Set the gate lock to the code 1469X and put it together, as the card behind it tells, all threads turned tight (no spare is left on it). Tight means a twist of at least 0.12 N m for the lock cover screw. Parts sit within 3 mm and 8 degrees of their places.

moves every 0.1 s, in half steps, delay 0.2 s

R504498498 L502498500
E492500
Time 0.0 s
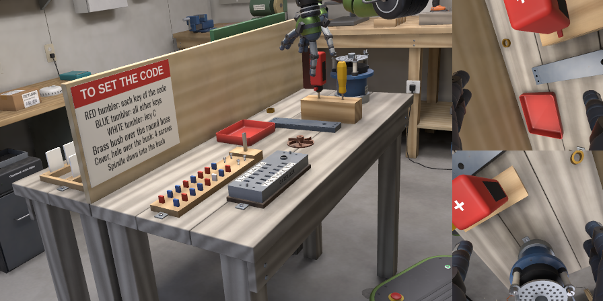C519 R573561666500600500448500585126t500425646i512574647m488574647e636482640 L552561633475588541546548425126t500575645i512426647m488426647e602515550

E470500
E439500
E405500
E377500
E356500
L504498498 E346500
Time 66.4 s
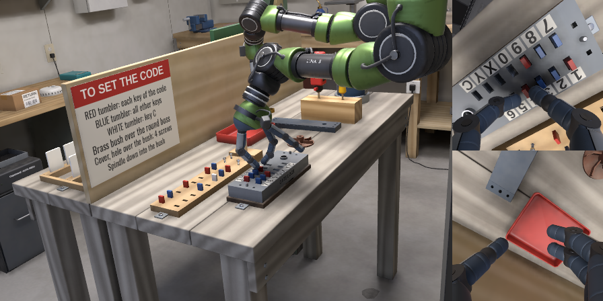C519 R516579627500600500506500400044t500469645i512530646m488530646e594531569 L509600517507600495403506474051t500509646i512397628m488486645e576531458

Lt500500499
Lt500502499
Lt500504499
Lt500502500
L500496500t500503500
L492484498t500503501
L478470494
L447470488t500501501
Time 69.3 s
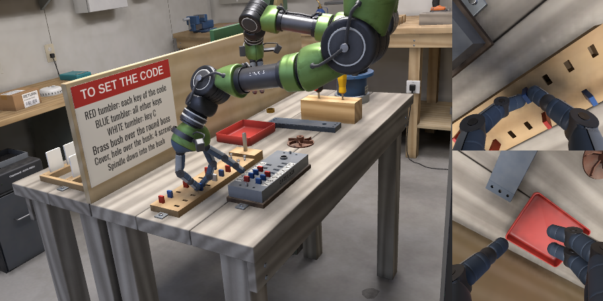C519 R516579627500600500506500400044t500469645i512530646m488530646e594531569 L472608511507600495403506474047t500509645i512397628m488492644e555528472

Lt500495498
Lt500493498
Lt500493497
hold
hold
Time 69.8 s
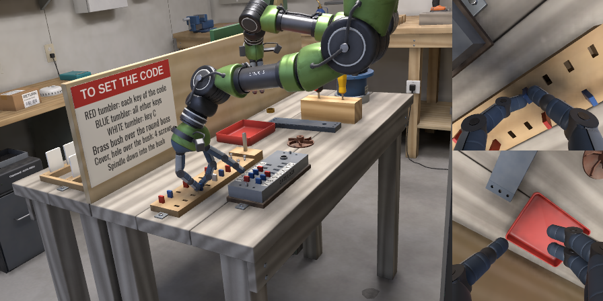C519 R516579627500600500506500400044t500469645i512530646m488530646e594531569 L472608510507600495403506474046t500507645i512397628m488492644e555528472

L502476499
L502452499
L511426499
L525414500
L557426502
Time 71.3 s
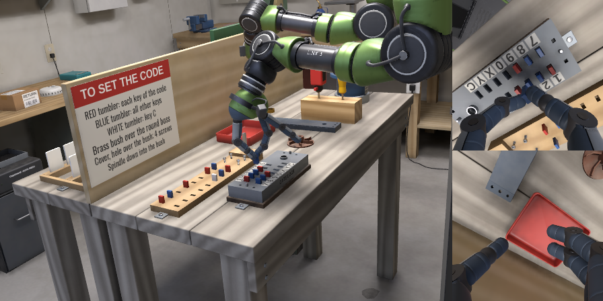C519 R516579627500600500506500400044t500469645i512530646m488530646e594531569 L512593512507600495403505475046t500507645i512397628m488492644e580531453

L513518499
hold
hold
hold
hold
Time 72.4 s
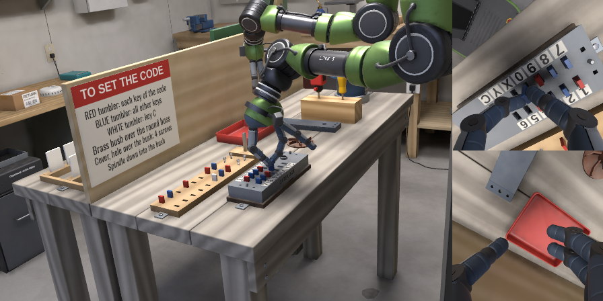C519 R516579627500600500506500400044t500469645i512530646m488530646e594531569 L515598513507600495403506475046t500507645i512397628m488492644e580531452

L502512499
hold
hold
hold
hold
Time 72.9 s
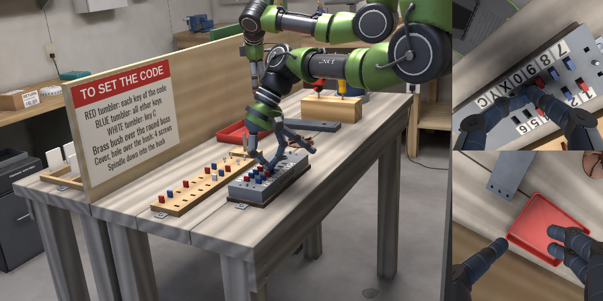C519 R516579627500600500506500400044t500469645i512530646m488530646e594531569 L515601513507600495403506474046t500507645i512397628m488492644e580531452

Lt500505501m500497500
Lt500507502
Lt500507501m500497499
Lt500508502m500497500
Lm500496500
hold
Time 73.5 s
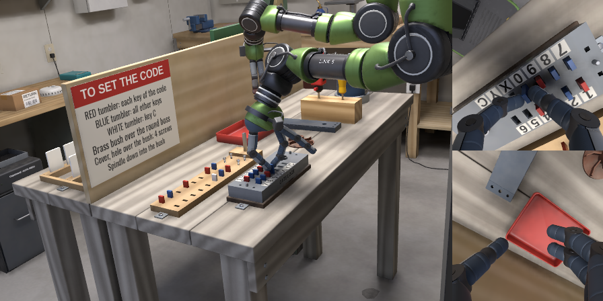C519 R516579627500600500506500400044t500469645i512530646m488530646e594531569 L515600513507600495403506474051t500511645i512397628m488489643e580531452

Lt500505502
Lt500503502
Lt500501502
Lt500500502
hold
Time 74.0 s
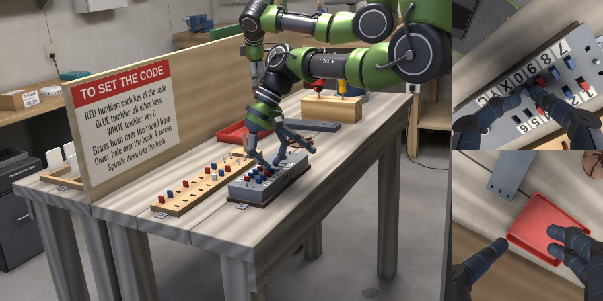C519 R516579627500600500506500400044t500469645i512530646m488530646e594531569 L515600513507600495403506475052t500510646i512397628m488486644e580531452

Lt500501501
Lt500502500
Lt500503499
L501498497t500504499
L497484502t500504499
L485472511
L464470530t500502501
L438478549t500499501m500500502
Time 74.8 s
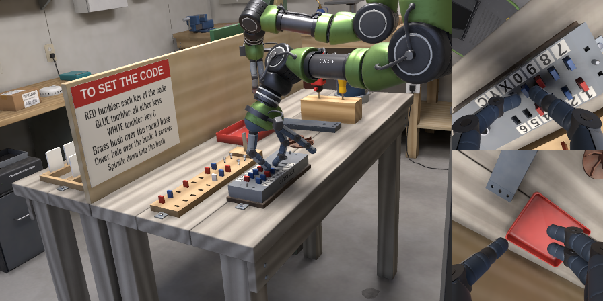C519 R516579627500600500506500400044t500469645i512530646m488530646e594531569 L515599513507600495403506475054t500512645i512397628m488486644e580531453

L415488569m500501501
L397494582t500498500m500501501
L389496588m500500501
L386496590
L392498585
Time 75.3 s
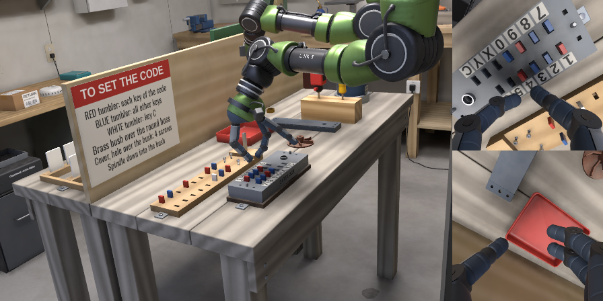C519 R516579627500600500506500400044t500469645i512530646m488530646e594531569 L501597524508600495404506474053t500511645i512397628m488486645e568530468

L401504577
L425524559
L451546539
L475560521
L489560509
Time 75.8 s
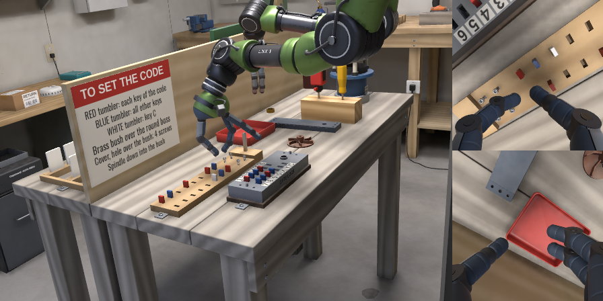C519 R516579627500600500506500400044t500469645i512530646m488530646e594531569 L482598540508600495403506474053t500511645i512397628m488485646e551524485

L497542502
hold
hold
hold
hold
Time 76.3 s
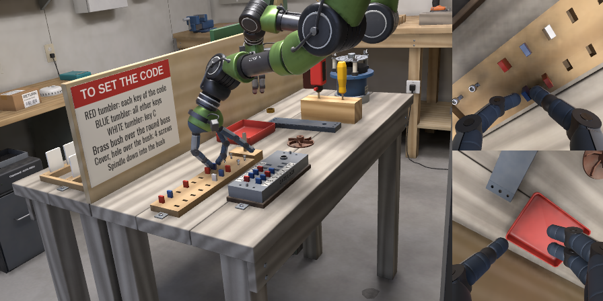C519 R516579627500600500506500400044t500469645i512530646m488530646e594531569 L480607542507600495403506474053t500511645i512397628m488485646e548522489

L502500496t500497500m500505500
Lm500508497
Lm500508497
Lm500508497
Lt500498499m500508497
Lt500497498m500508497
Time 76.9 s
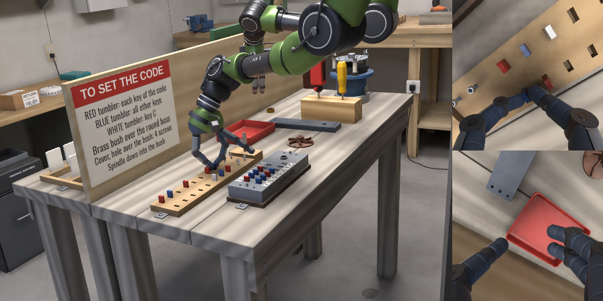C519 R516579627500600500506500400044t500469645i512530646m488530646e594531569 L480608541507600495403506474048t500509646i512397628m488492644e548522488

Lt500495497
Lt500494497m500507497
Lt500492497
Lt500492497
hold
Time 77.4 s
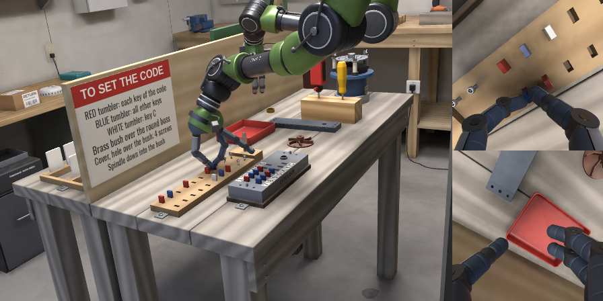C519 R516579627500600500506500400044t500469645i512530646m488530646e594531569 L480608541507600495403506474047t500509645i512397628m488494644e548522488

hold
L502474499
L503448498
L514422492
L530412480
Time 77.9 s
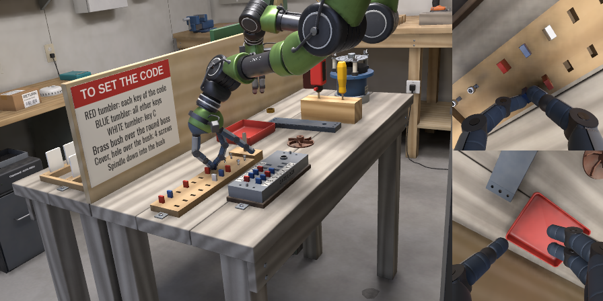C519 R516579627500600500506500400044t500469645i512530646m488530646e594531569 L480605541507600495404506474046t500507645i512397628m488493644e549523488

L561426461
L589450442
L614474429
L626488422
L624498423
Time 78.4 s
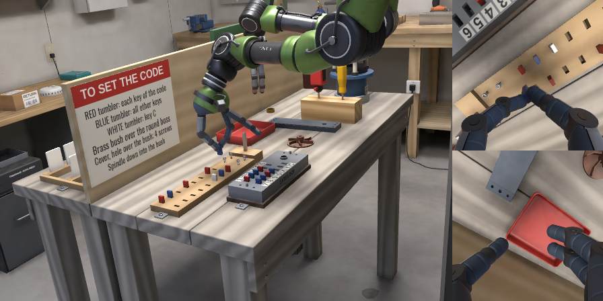C519 R516579627500600500506500400044t500469645i512530646m488530646e594531569 L489593536507600495403505474046t500507645i512397628m488493644e560528476

L610506431
L582520446
L552532466
L527530482
hold
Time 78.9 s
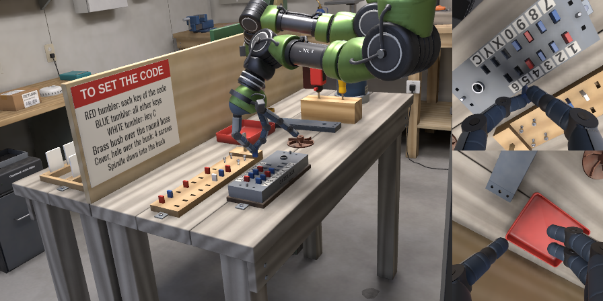C519 R516579627500600500506500400044t500469645i512530646m488530646e594531569 L509594523507600495403505475046t500507645i512397628m488493644e574531460

hold
L503502498
hold
hold
L503502498
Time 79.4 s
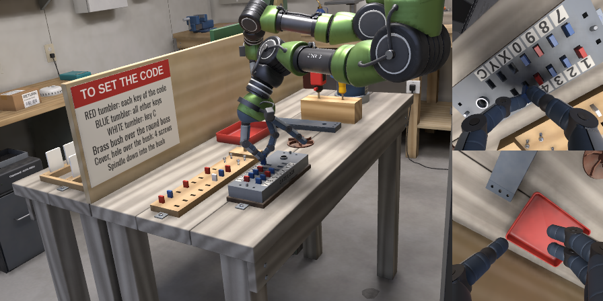C519 R516579627500600500506500400044t500469645i512530646m488530646e594531569 L511597521507600495403506474046t500507645i512397628m488493644e575531459

L503504498
L503508498
L502512499
L502514499
L502516499
L502512499
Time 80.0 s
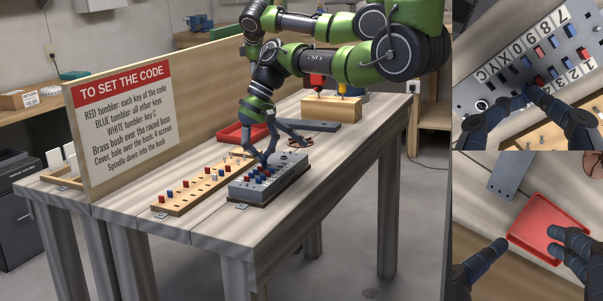C519 R516579627500600500506500400044t500469645i512530646m488530646e594531569 L512599521507600495403506474046t500507645i512397628m488493644e575531459

hold
hold
hold
Lt500503501m500503499
Lt500506501m500496500
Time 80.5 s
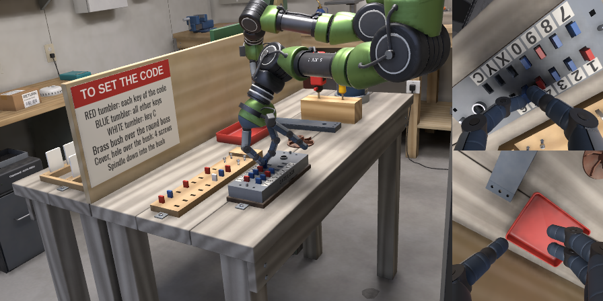C519 R516579627500600500506500400044t500469645i512530646m488530646e594531569 L512601521507600495403506474046t500507645i512397628m488493644e575531459

Lt500507501
Lt500507501
Lt500507501m500496500
Lt500506502m500494501
Lt500504503m500496501
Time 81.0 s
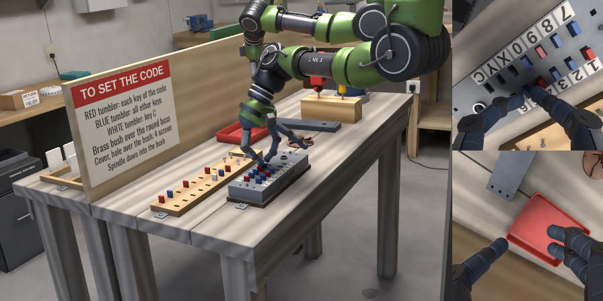C519 R516579627500600500506500400044t500469645i512530646m488530646e594531569 L512600522507600495403506474052t500512645i512397628m488489644e575531459

Lt500501502
Lt500499502
Lt500499501
hold
Lt500501500
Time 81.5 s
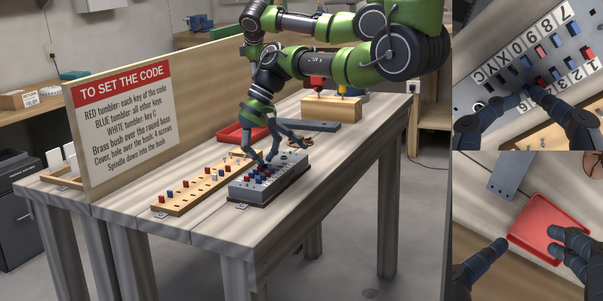C519 R516579627500600500506500400044t500469645i512530646m488530646e594531569 L512600521507600495403506474051t500509646i512397628m488485645e575531459

Lt500503499
Lt500504499
Lt500504499
Lt500504500
L497490499t500504501
L492476502t500503502
L476470514t500500502
L456474527t500497501
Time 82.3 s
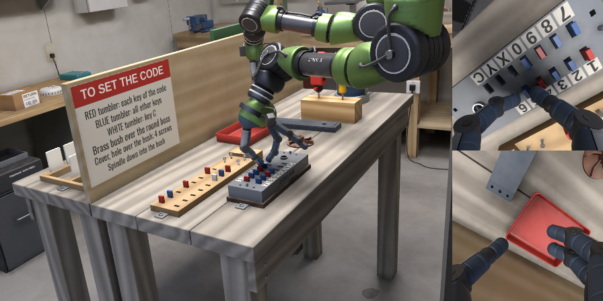C519 R516579627500600500506500400044t500469645i512530646m488530646e594531569 L512600521507600495403506474054t500512644i512397628m488485645e575531459

L431484541t500498500m500500501
L412492552t500499500
L405498556
L409504554
L429522541m500500501
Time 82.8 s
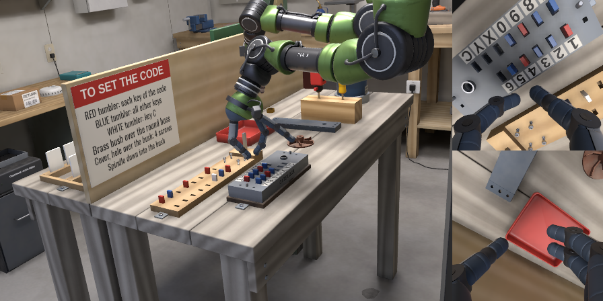C519 R516579627500600500506500400044t500469645i512530646m488530646e594531569 L499597529508600495403506475053t500511646i512397628m488485646e566530470

L453542527
L475556512
L489558504m500501500
L498546501
L502528499
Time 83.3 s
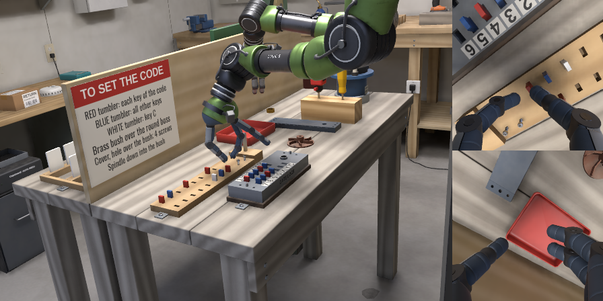C519 R516579627500600500506500400044t500469645i512530646m488530646e594531569 L489603535508600495404506474054t500511646i512397628m488485647e557527479

L502512499
hold
hold
hold
Lt500497499m500507498
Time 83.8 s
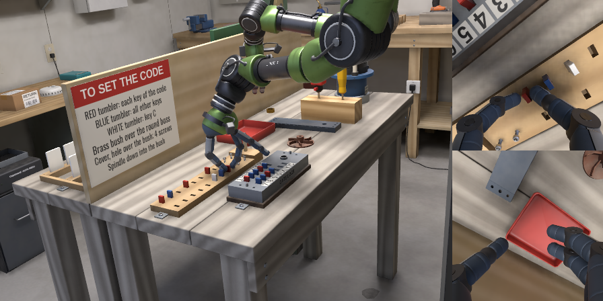C519 R516579627500600500506500400044t500469645i512530646m488530646e594531569 L489608535507600495403506474053t500511646i512397628m488485647e557527480

Lm500508497
Lt500497499m500508497
Lm500508497
Lt500497500m500508497
Lt500496499m500507497
Lt500494499m500506497
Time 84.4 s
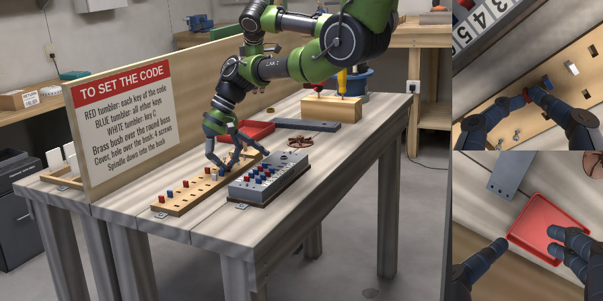C519 R516579627500600500506500400044t500469645i512530646m488530646e594531569 L489608535507600495403506474047t500509646i512397628m488494644e557527480

Lt500493497
Lt500492496
Lt500493496
hold
hold
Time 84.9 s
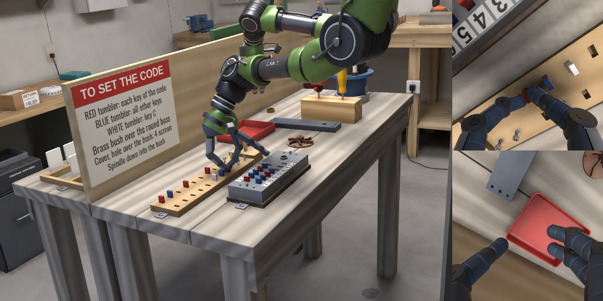C519 R516579627500600500506500400044t500469645i512530646m488530646e594531569 L489608535507600495403506474045t500507645i512397628m488492644e557527480

L501476497
L502450496
L511424491
L525414483
L555426467
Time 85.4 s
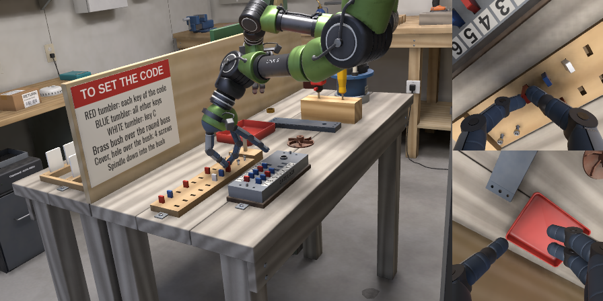C519 R516579627500600500506500400044t500469645i512530646m488530646e594531569 L489602535507600495403506474045t500507644i512397628m488492644e558527478

L581448449
L607472433
L619488426
L615498428
L601506435
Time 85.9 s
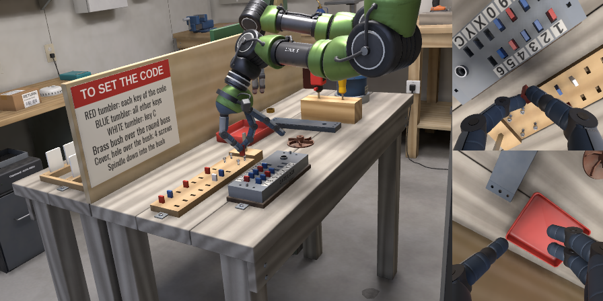C519 R516579627500600500506500400044t500469645i512530646m488530646e594531569 L504592526507600495403505474045t500507644i512397628m488492644e570531465

L575520453
L548532471
L525530483
hold
hold
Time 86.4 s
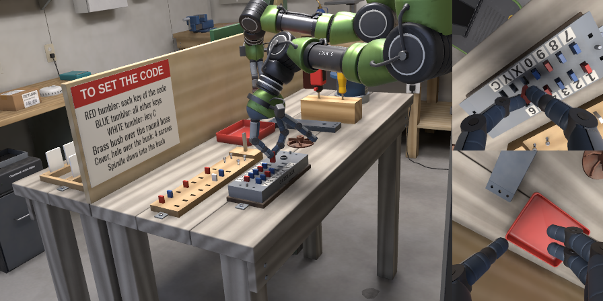C519 R516579627500600500506500400044t500469645i512530646m488530646e594531569 L518597517507600495403506474045t500507644i512397628m488492644e579531453

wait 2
L502500499
L503502501
L502506503
L502510503
L501514502
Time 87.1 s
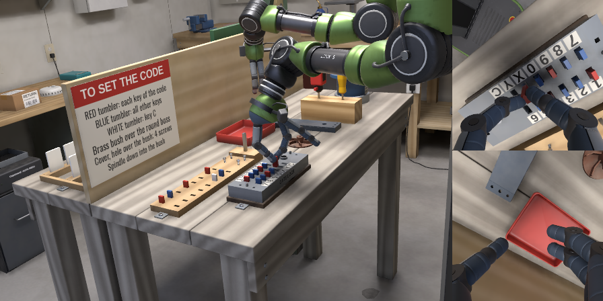C519 R516579627500600500506500400044t500469645i512530646m488530646e594531569 L518597517507600495403506474045t500507644i512397628m488492644e579531453

L502514499
L502514499
hold
hold
L502502499
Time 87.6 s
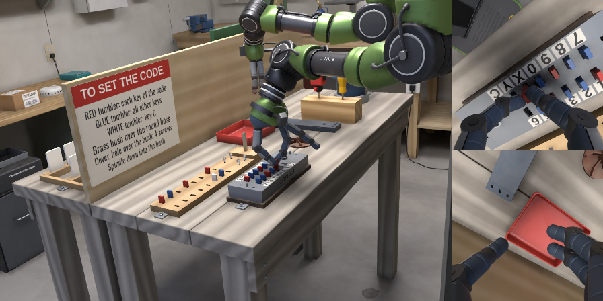C519 R516579627500600500506500400044t500469645i512530646m488530646e594531569 L518600517507600495403506474045t500507644i512397628m488492644e579531453

hold
hold
hold
Lt500506502m500497500
Lt500509502
Lt500509503m500497500
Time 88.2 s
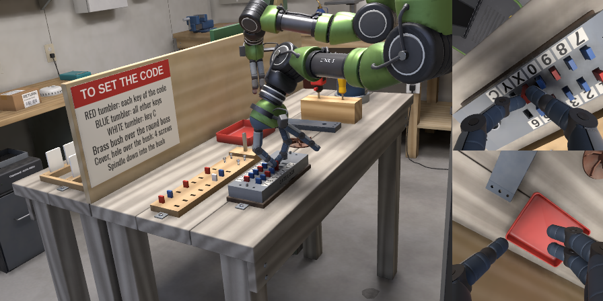C519 R516579627500600500506500400044t500469645i512530646m488530646e594531569 L518601517507600495403506474047t500508645i512397628m488492644e579531453

Lt500509502m500496499
Lt500509503m500496500
hold
Lt500507502
Lt500506502
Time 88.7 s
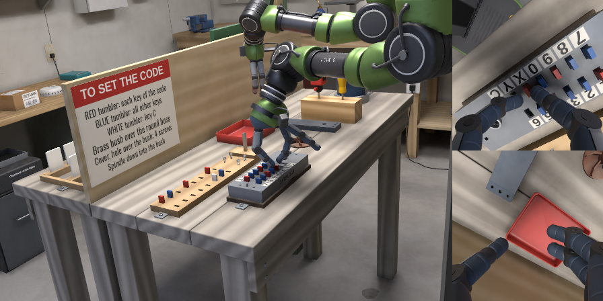C519 R516579627500600500506500400044t500469645i512530646m488530646e594531569 L519600518507600495403506475054t500513646i512397628m488486644e579531453

Lt500505502
Lt500504501
Lt500503501
Lt500502501
Lt500502501
Lt500502501
L501498497t500502501
L495484498
L481472504
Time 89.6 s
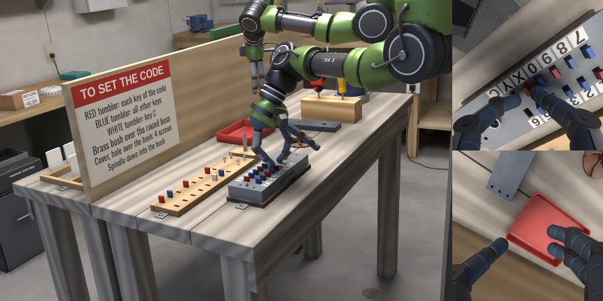C519 R516579627500600500506500400044t500469645i512530646m488530646e594531569 L518600517507600495403506475053t500511646i512397628m488486644e579531453

L454470517
L427478530t500499500m500500501
L397490542t500498499
L379494550
L368496554m500500501
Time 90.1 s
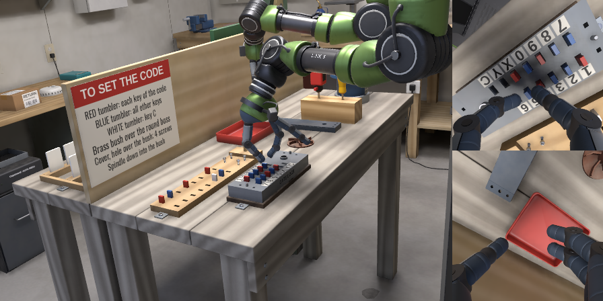C519 R516579627500600500506500400044t500469645i512530646m488530646e594531569 L507597522508600495404506474054t500512646i512397628m488486645e574531460

L363496555
L368498552
L382504547m500500501
L410524535
L439546523
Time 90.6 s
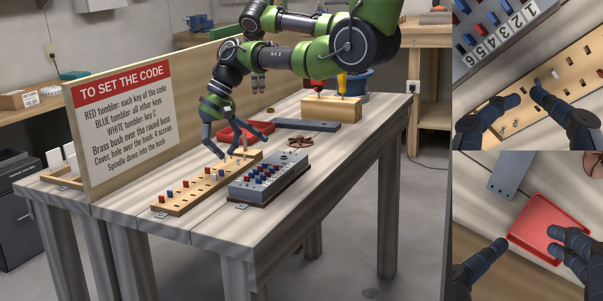C519 R516579627500600500506500400044t500469645i512530646m488530646e594531569 L482597533508600495404506474053t500511646i512397628m488485646e556527478

L467560512
L486560503
L497544499
hold
hold
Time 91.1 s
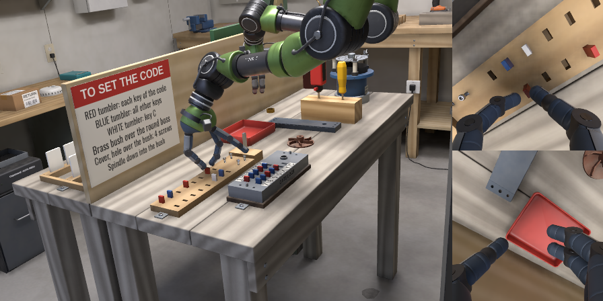C519 R516579627500600500506500400044t500469645i512530646m488530646e594531569 L476607535508600495404506474053t500511646i512397628m488485647e548523485

hold
hold
Lt500497499m500505500
Lm500508497
Lm500508497
Lm500508497
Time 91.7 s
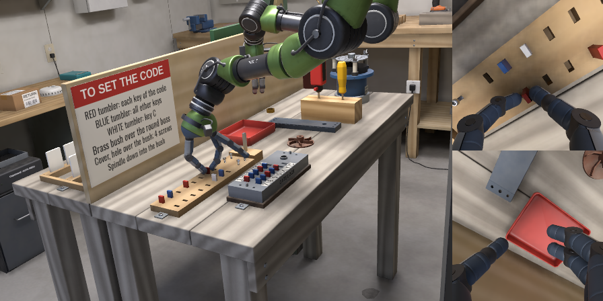C519 R516579627500600500506500400044t500469645i512530646m488530646e594531569 L476608535507600495403506474050t500509645i512397628m488489646e548523485

Lt500498500m500508497
Lt500496500m500508497
Lt500495499
Lt500493498m500506497
Lt500492497
